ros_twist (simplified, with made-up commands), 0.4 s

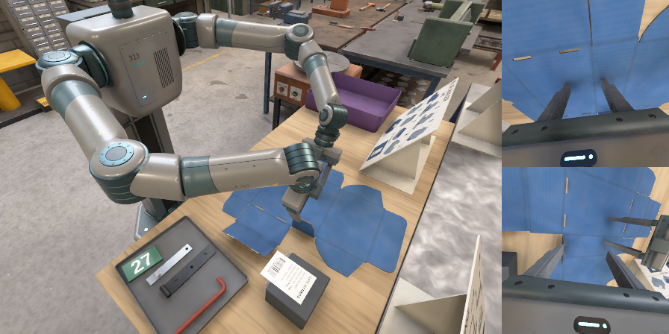R 745 -55 106, 1 41 -91, 0 91 41, 99. L 706 74 19, 0 -43 -91, 100 0 0, 70. Base. Camera 866 -519 694, -40 59 -70, 83 55 -1

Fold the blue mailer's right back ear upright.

right_twist: {linear: {x: 0.004, y: 0.081, z: -0.055}, angular: {x: 0.15, y: 0.02, z: 0.01}}
right_gripper: {position: 0.100}
left_twist: {linear: {x: 0.001, y: 0.002, z: -0.001}, angular: {x: 0.00, y: 0.00, z: 0.00}}
left_gripper: {position: 0.070}
cmd_vel: {linear: {x: 0.000, y: 0.000}, angular: {z: 0.002}}
